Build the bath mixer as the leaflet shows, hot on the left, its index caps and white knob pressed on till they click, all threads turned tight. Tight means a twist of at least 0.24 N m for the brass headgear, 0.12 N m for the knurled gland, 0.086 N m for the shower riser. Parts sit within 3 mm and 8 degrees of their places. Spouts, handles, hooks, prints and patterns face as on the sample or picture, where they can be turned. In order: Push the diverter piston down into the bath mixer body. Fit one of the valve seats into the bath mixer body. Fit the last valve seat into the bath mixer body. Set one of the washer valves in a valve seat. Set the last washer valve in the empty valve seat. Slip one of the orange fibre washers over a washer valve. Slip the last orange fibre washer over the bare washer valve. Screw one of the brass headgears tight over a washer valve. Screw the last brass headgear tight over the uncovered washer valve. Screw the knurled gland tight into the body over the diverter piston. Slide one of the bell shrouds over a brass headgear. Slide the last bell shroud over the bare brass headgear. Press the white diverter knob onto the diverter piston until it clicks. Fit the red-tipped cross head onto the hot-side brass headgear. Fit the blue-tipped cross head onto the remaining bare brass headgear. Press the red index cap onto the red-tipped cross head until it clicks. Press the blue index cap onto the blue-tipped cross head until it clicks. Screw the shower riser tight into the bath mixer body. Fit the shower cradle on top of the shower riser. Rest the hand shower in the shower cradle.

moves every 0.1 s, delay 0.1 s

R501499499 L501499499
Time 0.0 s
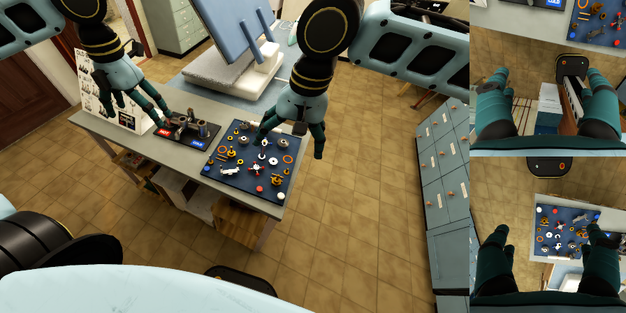C554 R529576314500600500404500527112t519434631i519566631m481566631r481434631e593532273 L443574334500600500596500473112t519566631i519434631m481434631r481566631e388535283 E516553

R501497499 L501496499
R501491498e500492500 L501490498e501491501
R501485498e500485500 L501484498e500484500
R501482498e500482500 L500482498e500481500
R501487498e500487501 L500487498e501486501
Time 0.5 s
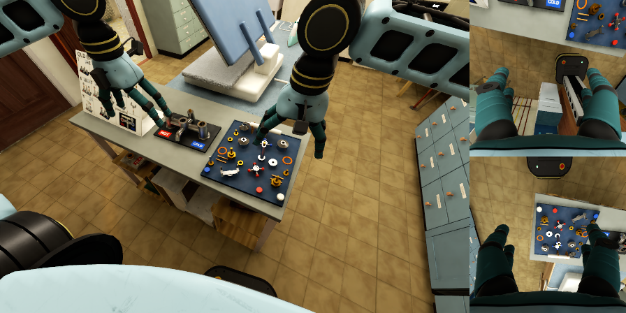C554 R529576314500600500404500527112t519434631i519566631m481566631r481434631e593531273 L443573334500600500596500473112t519566631i519434631m481434631r481566631e388535283 E516553

hold
L501498499
hold
hold
hold
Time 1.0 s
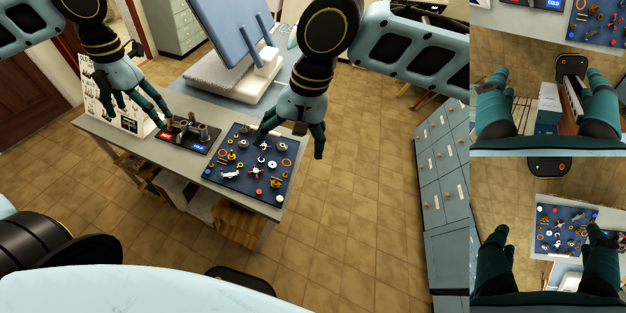C554 R529577314500600500404500527112t519434631i519566631m481566631r481434631e594532273 L443574334500600500596500473112t519566631i519434631m481434631r481566631e388535283 E516553

hold
B501501495
B502502482
B504504466
B507505452
B509507442
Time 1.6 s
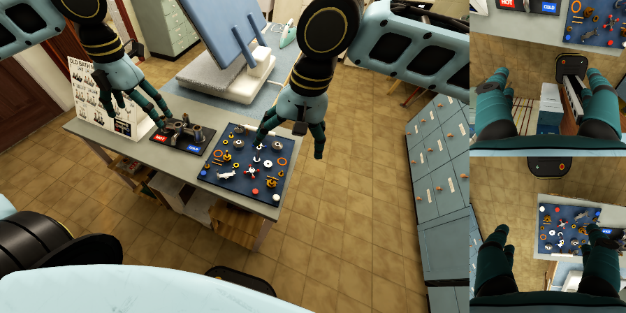C554 R530576314500600500404500527112t519434631i519566631m481566631r481434631e595532272 L443574334500600500596500473112t519566631i519434631m481434631r481566631e389535286 E516553

B510507434
B510508431
B510507431
B509507436
B507506445
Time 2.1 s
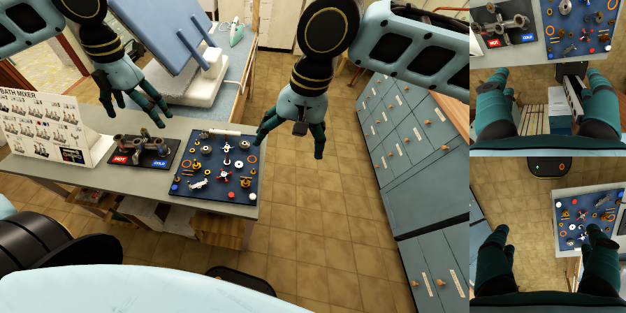C554 R530577314500600500404500527112t519434631i519566631m481566631r481434631e595532271 L443574333500600499596500473112t519566631i519434631m481434631r481566631e389535286 E516553

B506505457
B504503470
B502502486
hold
hold
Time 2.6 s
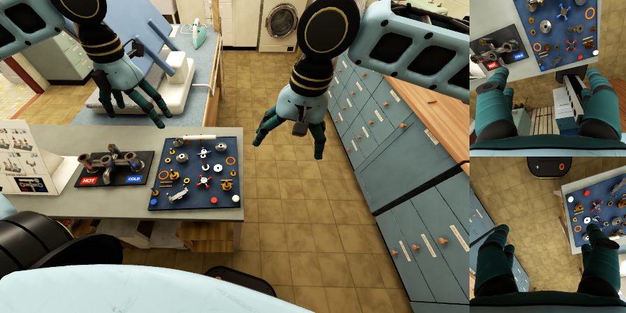C554 R529577313500600500404500527112t519434631i519566631m481566631r481434631e593532272 L442574333500600499596500473112t519566631i519434631m481434631r481566631e387535282 E516553

hold
hold
hold
E505500
E526500
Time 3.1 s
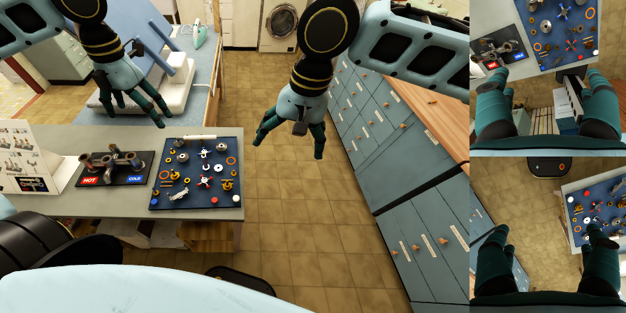C554 R530577314500600500404500527112t519434631i519566631m481566631r481434631e594532273 L443574334500600500596500473112t519566631i519434631m481434631r481566631e388535283 E516553

E558500
E591500
E610500
E612500
E594500
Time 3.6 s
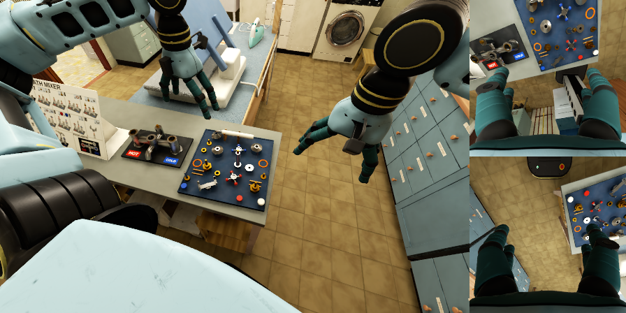C554 R559577296500600500421500561112t519434631i519566631m481566631r481434631e603532234 L487574348500600500579500438112t519566631i519434631m481434631r481566631e417535322 E538553

E561500
hold
hold
hold
hold
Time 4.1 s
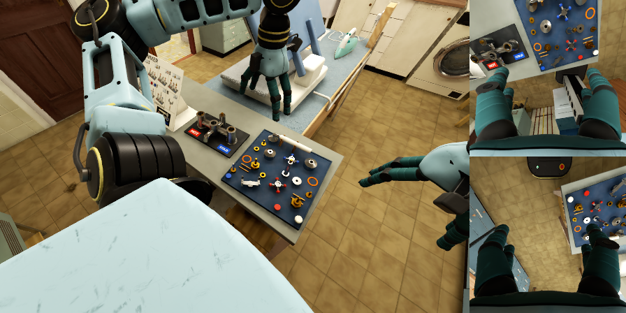C554 R575577278500600500440500580112t519434631i519566631m481566631r481434631e601532206 L519574347500600500559500419112t519566631i519434631m481434631r481566631e445535341 E554553

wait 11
L499497498500502500500t500495500i500505500m500505500r500495500
L497497498500504500500t500488500i500512500m500512500r500488500
L495501499500508500500t500488500i500512500m500512500r500488500
L493508499500512500500t500489500i500511500m500511500r500489500
L492515499500515500500t500489500i500511500m500511500r500489500
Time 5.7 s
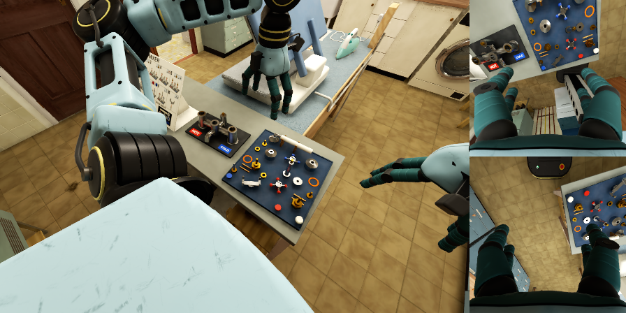C554 R575577278500600500441500580112t519434631i519566631m481566631r481434631e601532206 L518574347500600500554500416094t519555631i519445631m481445631r481555631e444537341 E554553

L491519499500518500500t500489496i500511498m500511498r500489498
L490523499501520500500t500489491i500511494m500511494r500489494
L489525499500522500500t500485484i500512487m500512487r500488487
L489526500500522500500t500485484i500516483m500516483r500484483
L489526500500522500500t500488487i500514485m500514485r500486485
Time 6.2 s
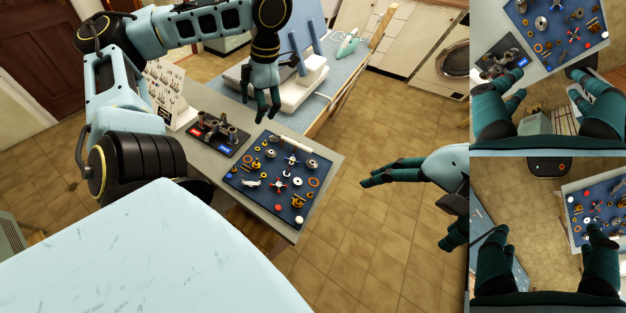C554 R575577278500600500441500580112t519434631i519566631m481566631r481434631e601532206 L515583347500600500529500404058t519535620i519461624m481461624r481539624e439544340 E554553

L490526500500522500500t500491492i500511489m500511489r500489489
L490527499500522500500t500492496i500509493m500509493r500491493
L490527500501522500500t500497498i500508496m500508496r500492496
L490527500501522500500t500496500i500507498m500507498r500493498
L490527500501522500500t500497500i500503499m500503499r500497499
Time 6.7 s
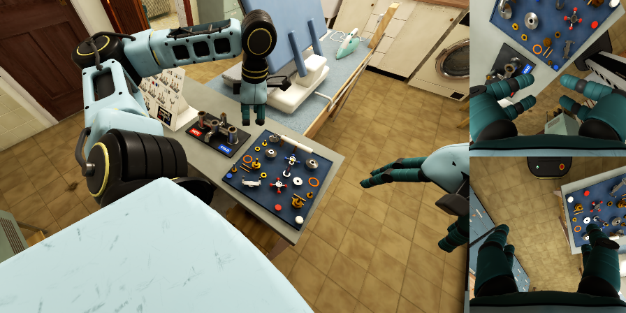C554 R575577278500600500441500580112t519434631i519566631m481566631r481434631e601532206 L510595348500600500497500400029t519522609i519477610m481477610r481523610e435550338 E554553

L491528500500523500500t500498499i500502498m500502498r500498498
L491528500500523500500t500496498i500505497m500505497r500495497
L491528500500522500500t500499500i500501500m500501500r500499500
L491528499500522500500
L492528499500522500500
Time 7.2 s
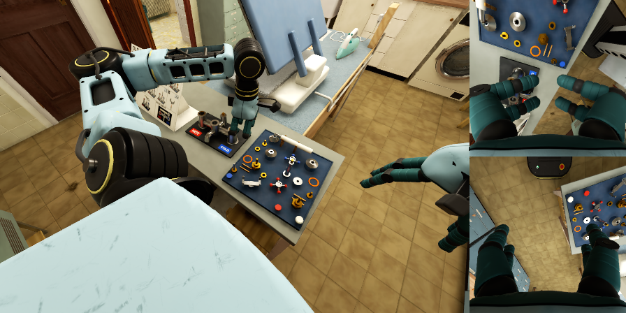C554 R576577278500600500441500580112t519434631i519566631m481566631r481434631e601532206 L507607349500600500465500406021t519519609i519482608m481482608r481518608e431555336 E554553

L492528499500522500500e494502497
L492528499500522500500e496499498
L492528499501522499500
L493529499501522499500
L493529499500522500500
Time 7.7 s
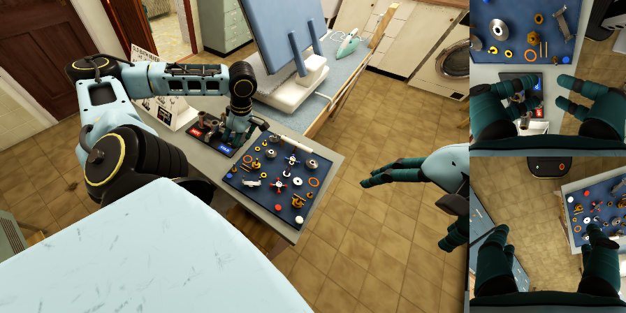C554 R576577278500600500441500580112t519434631i519566631m481566631r481434631e601532206 L503620349500600500436500423022t519519609i519481609m481481609r481519609e429556334 E554553

L493529499500522500500
L493529499500522500500
L493529499501522500500
L493528498500521500500
L494526498500520500500
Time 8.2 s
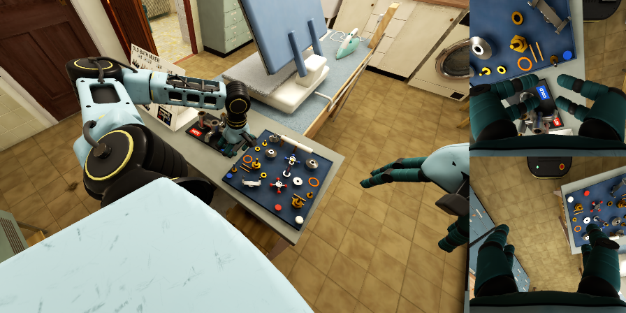C554 R576577278500600500441500580112t519434631i519566631m481566631r481434631e601532206 L501633349500600500415500447022t519519609i519481609m481481609r481519609e429556334 E554553

L494524498500518499500
L495521498500515499500
L496517498501511500500
L497513498501508500500
hold
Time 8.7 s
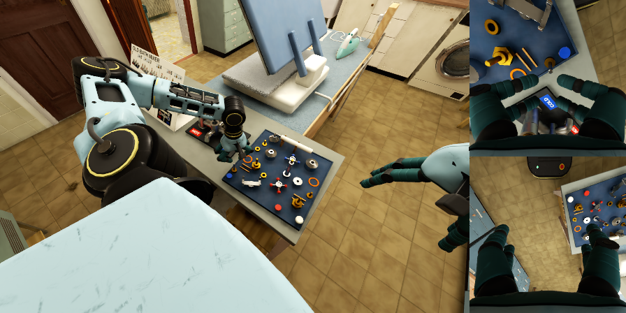C554 R576577278500600500441500580112t519434631i519566631m481566631r481434631e601532206 L499642349500600500405500468022t519519609i519481609m481481609r481519609e430556335 E554553

hold
L500500499500501500500
hold
hold
hold
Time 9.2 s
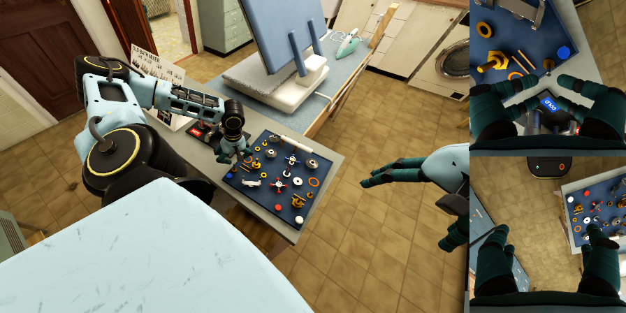C554 R576577278500600500441500580112t519434631i519566631m481566631r481434631e601532206 L498644349500600500404500471022t519519609i519481609m481481609r481519609e430556335 E554553

hold
hold
hold
L500498497
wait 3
L499506499
L499513500
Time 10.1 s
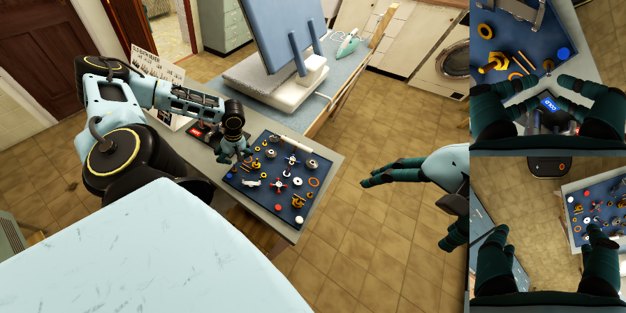C554 R576577278500600500441500580112t519434631i519566631m481566631r481434631e601532206 L499644349500600500404500471022t519519609i519481609m481481609r481519609e430556335 E554553

L498520500
L498523500
L498524499
L499522499
L500518498
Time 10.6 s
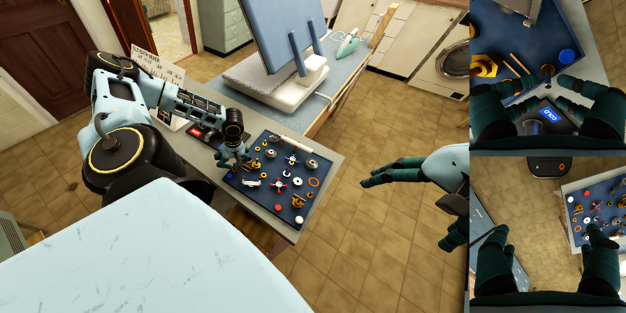C554 R576577278500600500441500580112t519434631i519566631m481566631r481434631e601532206 L498653349500600500404500471022t519519609i519481609m481481609r481519609e435556338 E554553

L500513499
L500507499e505502502
Le502502500
hold
hold
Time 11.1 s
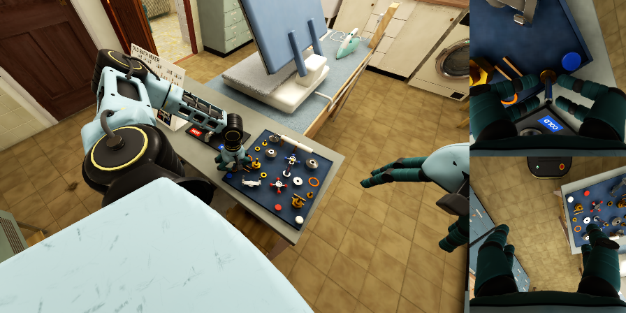C554 R576576278500600500441500580112t519434631i519566631m481566631r481434631e601532206 L498657349500600500404500471022t519519609i519481609m481481609r481519609e437556339 E554553

hold
hold
Lt500495500i500505500m500505500r500495500
hold
Lt500495500i500505500m500505500r500495500
Lt500495500i500505500m500505500r500495500
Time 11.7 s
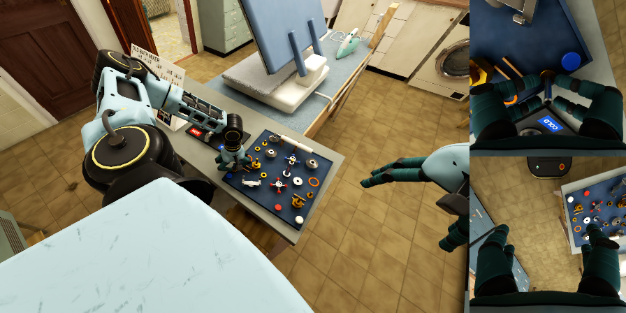C554 R576576278500600500441500580112t519434631i519566631m481566631r481434631e601532206 L498657349500600500404500471013t519515609i519485609m481485609r481515609e437556339 E554553

Lt500495500i500505500m500505500r500495500
Lt500500499i500500499m500505500r500495500
Lt500500499i500500499m500505500r500495500
Lm500505500r500495500
Lm500505500r500495500
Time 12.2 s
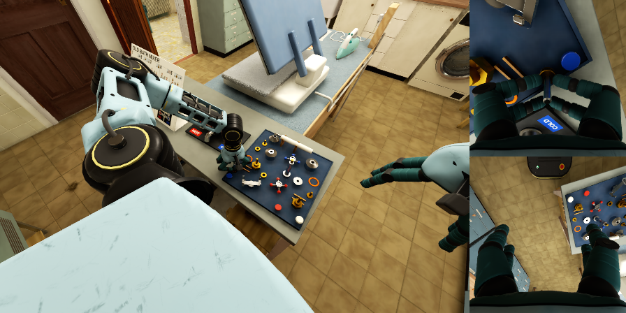C554 R576576278500600500441500580112t519434631i519566631m481566631r481434631e601532206 L498657349500600500404500471012t519513609i519486609m481492609r481508609e437556339 E554553

Lt500499499i500502499m500501499r500499499
Lt500496498i500505497m500503497r500497497
Lt500494497i500509495m500506494r500494494
Lt500494496i500509494m500507494r500493494
Li500510494
Lt500494496
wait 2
L499494500
